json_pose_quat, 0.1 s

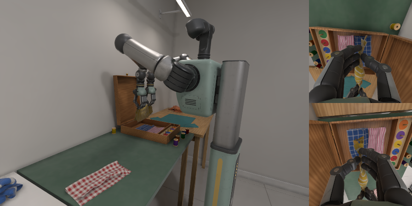R 531 -153 223, 0 1 -100, -98 -19 0, 0, tips 0 -8 144, 23 6 146, 0 9 146, -23 7 146. L 494 9 222, 0 0 -100, 98 19 0, 0, tips 0 9 144, 23 -6 146, 0 -9 146, -23 -9 146. Base. Camera -239 827 437, 58 -80 -16, -80 -60 5
{"right": {"position": [0.531, -0.153, 0.223], "rotation": [0.003, -0.773, 0.635, 0.001], "gripper": 0.000, "thumb": [0.000, -0.008, 0.144], "index": [0.023, 0.006, 0.146], "middle": [0.000, 0.009, 0.146], "ring": [-0.023, 0.007, 0.146]}, "left": {"position": [0.494, 0.009, 0.222], "rotation": [0.001, -0.637, -0.771, 0.001], "gripper": 0.000, "thumb": [0.000, 0.009, 0.144], "index": [0.023, -0.006, 0.146], "middle": [0.000, -0.009, 0.146], "ring": [-0.023, -0.009, 0.146]}, "base": [0.000, 0.000, 0.000]}

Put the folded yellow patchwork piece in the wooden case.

{"right": {"position": [0.531, -0.151, 0.223], "rotation": [0.001, -0.773, 0.635, 0.000], "thumb": [0.000, -0.006, 0.144], "index": [0.023, 0.005, 0.146], "middle": [0.000, 0.002, 0.143]}, "left": {"position": [0.495, 0.011, 0.222], "rotation": [0.000, -0.637, -0.771, 0.002], "thumb": [0.000, 0.006, 0.143], "middle": [0.000, -0.003, 0.143]}, "base": [0.001, -0.007, -0.042]}
